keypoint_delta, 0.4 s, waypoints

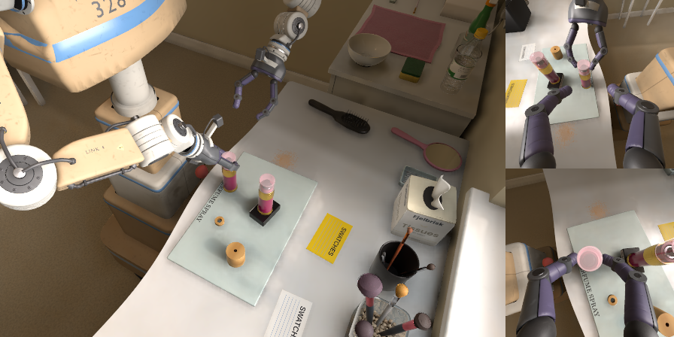R -56 701 574, 46 79 40, 67 -1 -75, 31, tips 0 -24 145, 0 24 146. L -3 626 680, -45 61 -65, -82 -1 57, 55, tips 0 36 146, 0 -36 146. Base. Camera 839, 1 79 61, 100 -1 0

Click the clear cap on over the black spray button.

R499505500511499489490500513t500543473i500443454 L500500500t500500500i500500500 B500500500
